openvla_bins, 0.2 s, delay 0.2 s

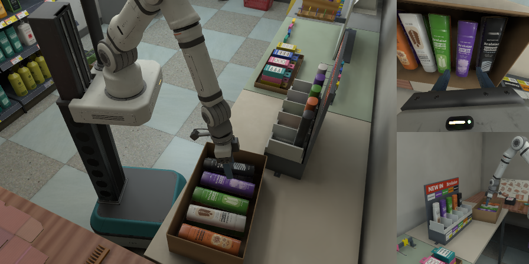R 105 118 1000, 24 79 57, 14 -61 78, 63. Base. Camera 937, -1 -71 -71

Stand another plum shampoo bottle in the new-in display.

126 134 133 137 133 139 146 128 128 128
